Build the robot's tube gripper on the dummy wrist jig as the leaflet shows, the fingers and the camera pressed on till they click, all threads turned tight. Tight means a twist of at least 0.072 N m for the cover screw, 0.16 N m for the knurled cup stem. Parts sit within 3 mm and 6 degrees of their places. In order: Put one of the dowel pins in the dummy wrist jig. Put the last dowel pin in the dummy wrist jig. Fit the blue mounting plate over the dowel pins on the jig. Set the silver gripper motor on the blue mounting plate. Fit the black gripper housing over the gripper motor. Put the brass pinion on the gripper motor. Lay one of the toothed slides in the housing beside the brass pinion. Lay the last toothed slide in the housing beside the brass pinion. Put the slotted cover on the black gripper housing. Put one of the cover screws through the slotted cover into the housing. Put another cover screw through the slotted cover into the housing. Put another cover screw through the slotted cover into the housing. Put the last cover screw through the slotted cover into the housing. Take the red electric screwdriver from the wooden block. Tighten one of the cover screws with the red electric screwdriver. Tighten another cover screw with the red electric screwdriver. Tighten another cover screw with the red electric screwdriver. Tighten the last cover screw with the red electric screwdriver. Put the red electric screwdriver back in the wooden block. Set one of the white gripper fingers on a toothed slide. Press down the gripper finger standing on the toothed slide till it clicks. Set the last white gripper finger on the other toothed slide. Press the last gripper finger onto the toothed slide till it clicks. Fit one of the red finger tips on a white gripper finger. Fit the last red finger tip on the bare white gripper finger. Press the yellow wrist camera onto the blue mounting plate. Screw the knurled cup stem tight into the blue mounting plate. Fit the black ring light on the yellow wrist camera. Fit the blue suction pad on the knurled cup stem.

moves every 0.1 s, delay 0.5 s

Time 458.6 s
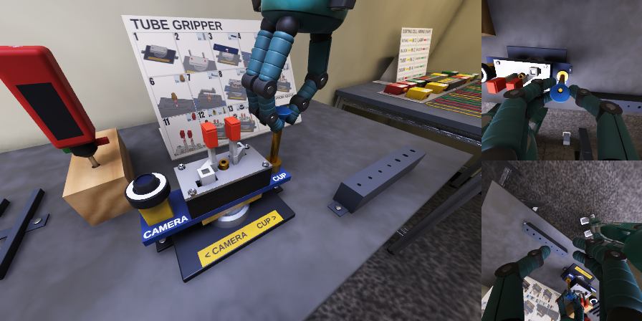C537 R582490284500600500468500405034t500474645i512525647m488525647e633445231 L514522302493600501587506549023t500521646i512481647m488481647e451435284 E500538

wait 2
L500498500
L500490500
L499480500
L491470498
L481465496
L465466493499500499500
L451471491
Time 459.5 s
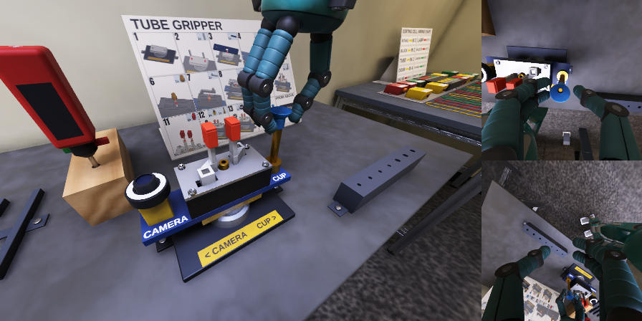C537 R582490284500600500468500405034t500474645i512525647m488525647e633445231 L514522302493600501587506549035t500527645i512474647m488474647e451434284 E500538

L443476490499500499500e442481482
L441480489500500499500e441485477
L440483489500500499500e441491474
L439485489499500499500e442497471
L439488489e444502468
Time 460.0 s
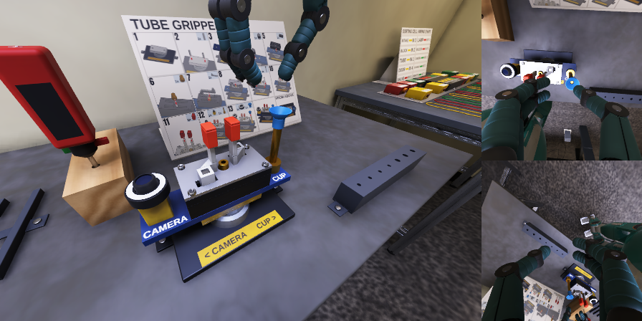C537 R582490284500600500468500405034t500474645i512525647m488525647e633445231 L505506301494600501587505549035t500527645i512474647m488474647e440425280 E500538

L439488490499500499500e447504463
L439490490
L439492489499500500500
L440493489500500499500
L442495489
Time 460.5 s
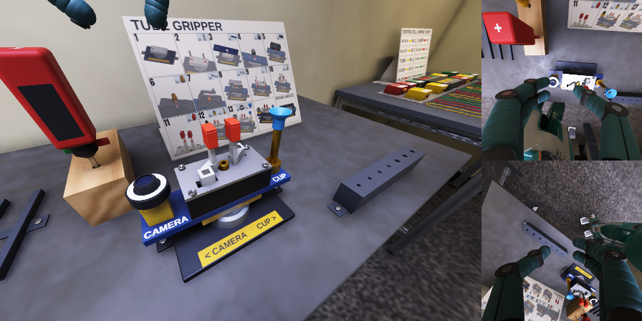C537 R582491284500600500468500405034t500474645i512525647m488525647e633445231 L472495295497600501587502549035t500527645i512474647m488474647e407419268 E500538

L449498491499500500500
L458500493499500500500
L471504496500500500500
L482506498
L491504499
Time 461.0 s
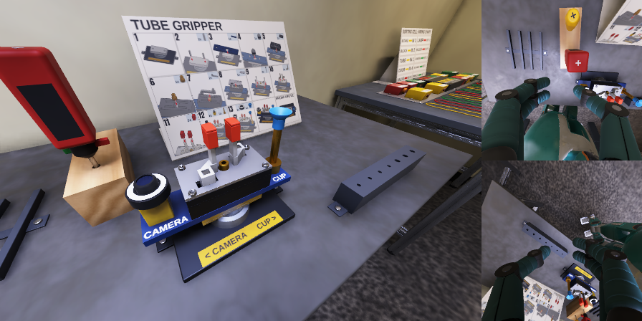C537 R582491284500600500468500405034t500474645i512525647m488525647e633445231 L438490290499600501587500550035t500527645i512474647m488474647e379425245 E500538

hold
L500500500
hold
hold
hold
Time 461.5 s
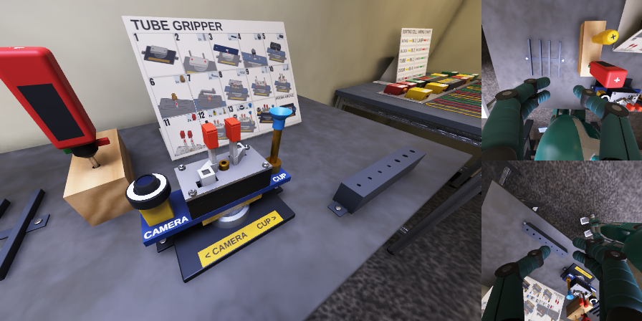C537 R582491284500600500468500405034t500474645i512525647m488525647e633445231 L418491286500600501587500550035t500527645i512474647m488474647e369433229 E500538

hold
hold
hold
hold
hold
